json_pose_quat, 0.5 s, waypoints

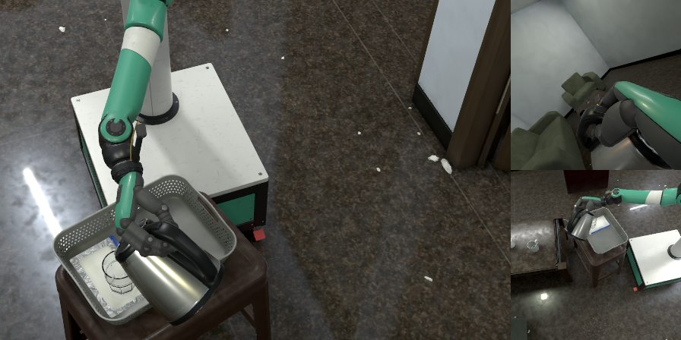R 702 -183 818, 75 57 -34, 60 -80 -2, 0, tips 22 52 149, 28 67 152, 7 61 151. Camera 1616 -412 2230, -57 25 -78, 37 93 3
{"arm": {"position": [0.702, -0.183, 0.818], "rotation": [0.188, -0.777, -0.255, -0.544], "gripper": 0.000, "thumb": [0.022, 0.052, 0.149], "index": [0.028, 0.067, 0.152], "middle": [0.007, 0.061, 0.151]}}

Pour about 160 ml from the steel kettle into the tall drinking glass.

{"arm": {"position": [0.702, -0.184, 0.821], "rotation": [0.188, -0.777, -0.256, -0.543], "thumb": [0.028, 0.072, 0.141], "index": [0.029, 0.050, 0.146], "middle": [0.006, 0.058, 0.149]}}
